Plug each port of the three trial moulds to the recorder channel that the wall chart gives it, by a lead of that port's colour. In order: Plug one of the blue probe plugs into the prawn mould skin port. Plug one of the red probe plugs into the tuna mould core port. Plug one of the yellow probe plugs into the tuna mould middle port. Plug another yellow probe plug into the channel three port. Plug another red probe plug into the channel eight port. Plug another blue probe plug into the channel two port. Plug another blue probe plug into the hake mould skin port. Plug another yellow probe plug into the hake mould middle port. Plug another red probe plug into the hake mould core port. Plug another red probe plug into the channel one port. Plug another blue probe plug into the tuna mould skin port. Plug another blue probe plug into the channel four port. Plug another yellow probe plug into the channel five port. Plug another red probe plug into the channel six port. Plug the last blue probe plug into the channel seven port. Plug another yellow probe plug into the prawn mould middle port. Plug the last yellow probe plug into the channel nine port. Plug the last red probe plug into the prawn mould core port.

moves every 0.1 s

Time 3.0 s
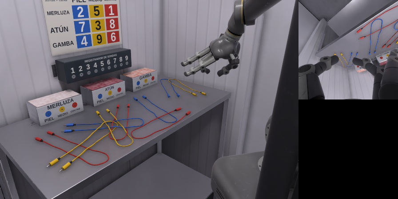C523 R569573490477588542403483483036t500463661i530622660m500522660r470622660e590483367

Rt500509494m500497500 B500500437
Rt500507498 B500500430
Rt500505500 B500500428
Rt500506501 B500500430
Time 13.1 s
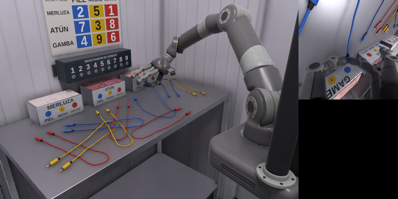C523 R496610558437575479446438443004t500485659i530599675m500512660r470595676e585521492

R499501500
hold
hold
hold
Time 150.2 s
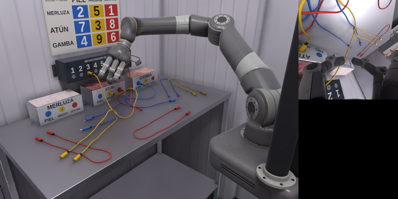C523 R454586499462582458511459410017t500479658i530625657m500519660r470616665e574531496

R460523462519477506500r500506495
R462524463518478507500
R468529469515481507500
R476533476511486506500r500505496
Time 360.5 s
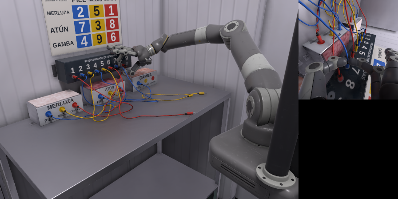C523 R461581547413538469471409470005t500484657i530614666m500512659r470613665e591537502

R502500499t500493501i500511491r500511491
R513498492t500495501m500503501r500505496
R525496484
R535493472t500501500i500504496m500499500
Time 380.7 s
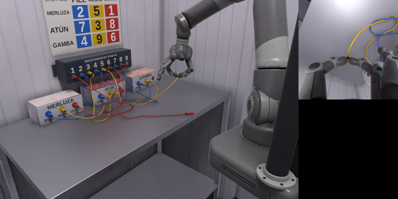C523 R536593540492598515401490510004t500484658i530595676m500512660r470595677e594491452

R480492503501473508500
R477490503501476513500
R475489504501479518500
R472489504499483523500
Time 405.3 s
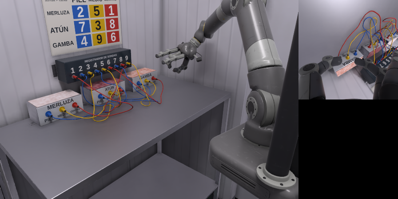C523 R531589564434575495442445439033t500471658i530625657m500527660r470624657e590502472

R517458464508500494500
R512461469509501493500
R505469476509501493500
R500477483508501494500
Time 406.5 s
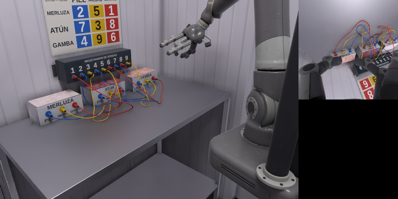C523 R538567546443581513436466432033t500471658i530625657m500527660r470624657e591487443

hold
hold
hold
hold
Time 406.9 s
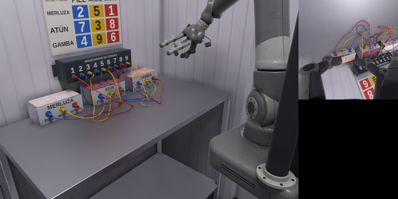C523 R538567546443581513436466432033t500471658i530625657m500527660r470624657e591487443

done
